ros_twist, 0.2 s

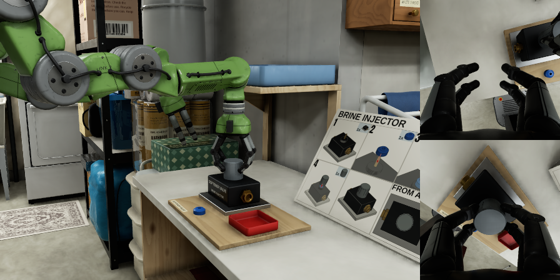R 604 -32 117, -1 0 -100, 76 -65 0, 35, tips 19 -25 145, 18 26 146, -18 25 146, -18 -25 146. L 538 152 176, 39 -4 -92, -22 -97 -5, 39, tips 18 28 147, 18 -28 146, -18 -28 146, -18 28 146. Base. Camera 108 -1000 403, 40 90 -19, 91 -40 -1

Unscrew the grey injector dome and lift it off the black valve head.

right_twist: {linear: {x: 0.000, y: 0.000, z: 0.000}, angular: {x: 0.00, y: 0.00, z: 0.00}}
right_gripper: {position: 0.019}
right_thumb: {thumb_x: 0.004, thumb_y: -0.114, thumb_z: 0.049}
right_index: {index_x: 0.000, index_y: 0.169, index_z: 0.080}
right_middle: {middle_x: 0.000, middle_y: 0.165, middle_z: 0.075}
right_ring: {ring_x: 0.000, ring_y: -0.164, ring_z: 0.075}
left_twist: {linear: {x: 0.000, y: 0.000, z: 0.000}, angular: {x: 0.00, y: 0.00, z: 0.00}}
left_gripper: {position: 0.039}
left_thumb: {thumb_x: 0.000, thumb_y: 0.000, thumb_z: 0.000}
left_index: {index_x: 0.000, index_y: 0.000, index_z: 0.000}
left_middle: {middle_x: 0.000, middle_y: 0.000, middle_z: 0.000}
left_ring: {ring_x: 0.000, ring_y: 0.000, ring_z: 0.000}
cmd_vel: {linear: {x: 0.000, y: 0.000}, angular: {z: 0.00}}
